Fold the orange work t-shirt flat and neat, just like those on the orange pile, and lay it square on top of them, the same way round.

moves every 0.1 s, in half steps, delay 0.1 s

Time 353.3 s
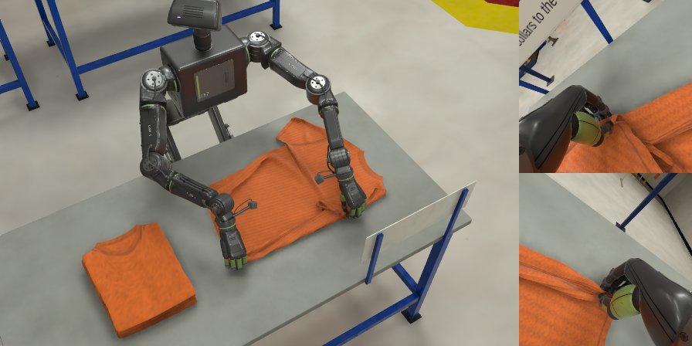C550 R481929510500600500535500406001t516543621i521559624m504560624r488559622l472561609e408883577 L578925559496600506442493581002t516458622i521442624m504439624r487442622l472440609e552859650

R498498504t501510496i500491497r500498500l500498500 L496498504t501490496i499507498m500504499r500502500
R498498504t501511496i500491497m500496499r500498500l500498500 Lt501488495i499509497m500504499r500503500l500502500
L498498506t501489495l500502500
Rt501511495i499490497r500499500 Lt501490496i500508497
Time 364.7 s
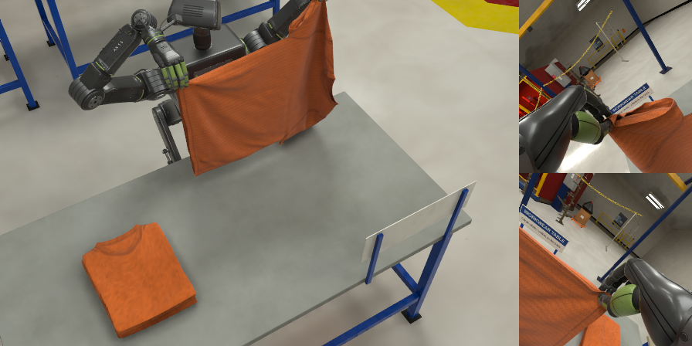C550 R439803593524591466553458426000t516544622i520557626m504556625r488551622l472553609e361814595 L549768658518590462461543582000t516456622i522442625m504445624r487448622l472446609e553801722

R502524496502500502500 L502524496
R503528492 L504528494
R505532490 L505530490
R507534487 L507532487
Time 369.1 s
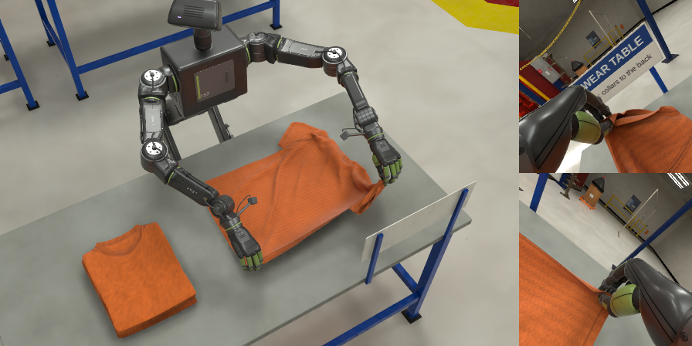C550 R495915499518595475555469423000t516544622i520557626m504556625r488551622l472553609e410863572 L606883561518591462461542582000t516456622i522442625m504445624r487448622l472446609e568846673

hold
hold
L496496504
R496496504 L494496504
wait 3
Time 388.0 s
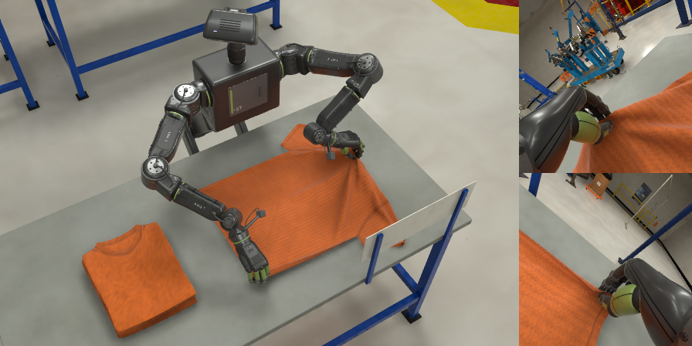C550 R500925493512598483557479421000t516544622i520557626m504556625r488551622l472553609e413863554 L587905609534594509410535475001t516456622i521440625m504440625r487444622l472442609e590829644

L489454493505498482500e454450469
L489454493507498479500t500491496l500501500e452454469
L490456495507500481500t500490496i499508497m500505498r500501499e450456473
L490462497505500484500e452460479
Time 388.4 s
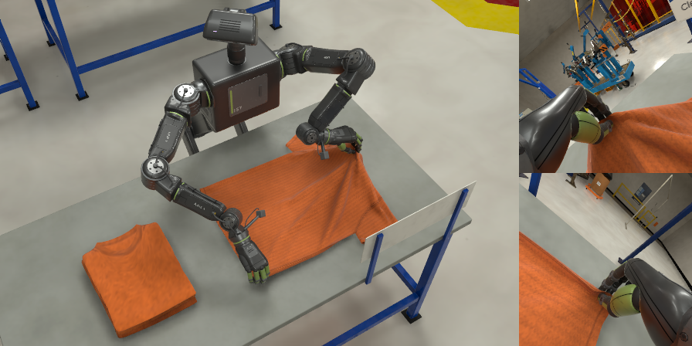C550 R499924493512598483557479421000t516544622i520557626m504556625r488551622l472553609e413863554 L585895607547587513416549477001t516456622i521441625m504440625r487444622l472443609e580818638

L492470497503500488500r500501500e465474484
L496476498501500490500
L498482500502500494500
L498490500
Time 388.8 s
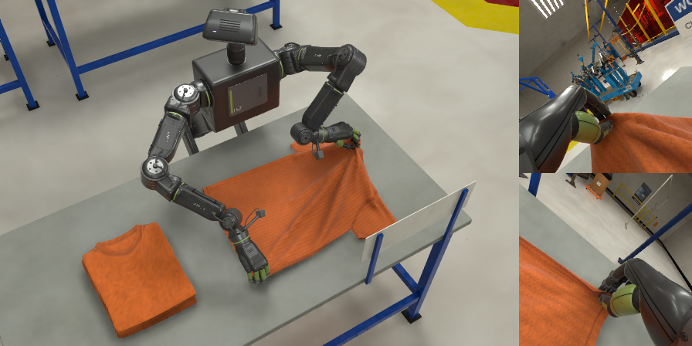C550 R499924493512598483557479421000t516544622i520557626m504556625r488551622l472553609e413863554 L584889606554583515420556478000t516456622i521441625m504441625r487445622l472443609e575814636

R500498502 L500494502500500498500
hold
hold
L500498502
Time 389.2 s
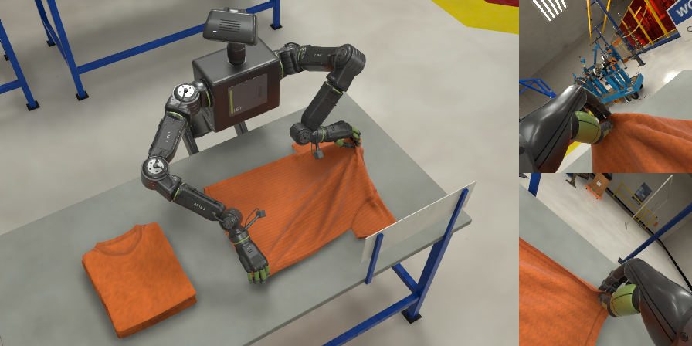C550 R499925493512598483557479421000t516544622i520557626m504556625r488551622l472553609e413863554 L583887606555582515421558478000t516456622i521441625m504441625r487445622l472443609e574814635

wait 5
L502502504
L502504504
L504510506500500502500
L506516506500502502500
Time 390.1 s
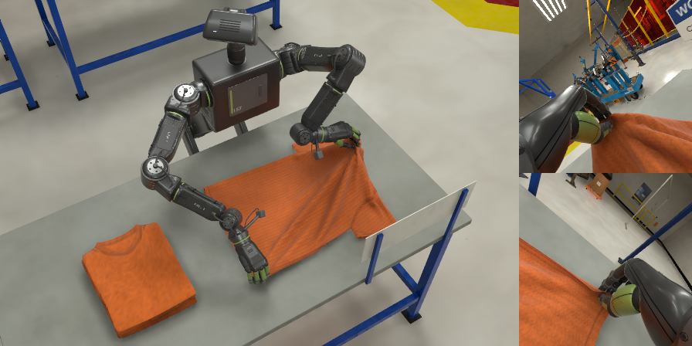C550 R499925493512598483557479421000t516544622i520557626m504556625r488551622l472553609e413863554 L584888606555582515421558478000t516456622i521441625m504441625r487445622l472443609e574814635

L511520507498502502500e500502498
L511526507498502504500e498502496
L508530505498502504500
L508534505498502504500
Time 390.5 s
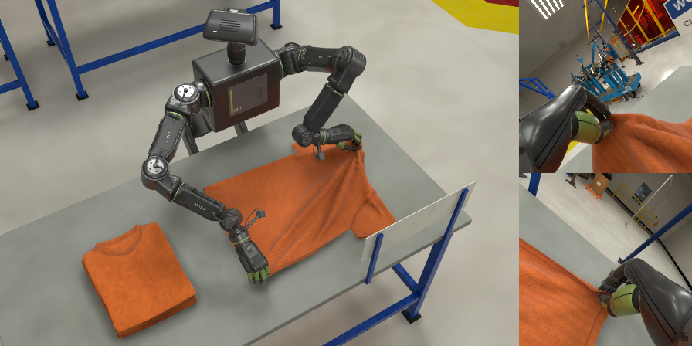C550 R499925493512598483557479421000t516544622i520557626m504556625r488551622l472553609e413863554 L585893607554583514420556479000t516456622i521441625m504441625r487445622l472443609e574815635

L506538504498502506500
L502542504498504506500
L498540500498504506500
L494538496498502506500
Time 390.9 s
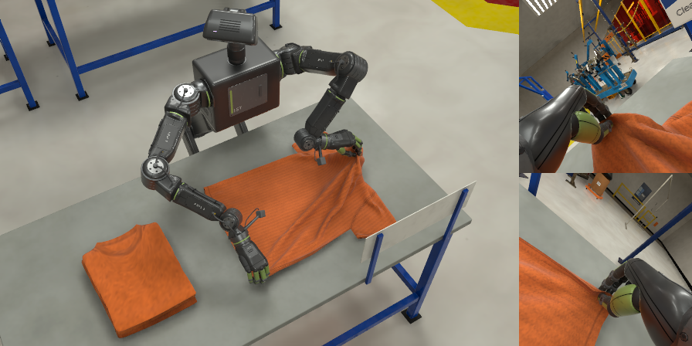C550 R499925493512598483557479421000t516544622i520557626m504556625r488551622l472553609e413863554 L586902607551585512417552480000t516456622i521441625m504441625r487445622l472443609e576820633

L489536493498504506500
L485534493498504506500
L479532489498504506500
L475532486498504506500
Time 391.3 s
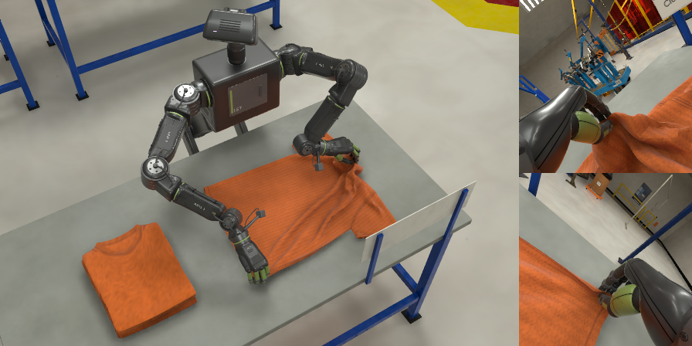C550 R499925493512598483557479421000t516544622i520557626m504556625r488551622l472553609e413863554 L583912605547588510414548482000t516456622i521440625m504441625r487445622l472443609e576827629

L471528484498502506500
L467526482498502506500
L463524481498504506500
L458522477499504508500
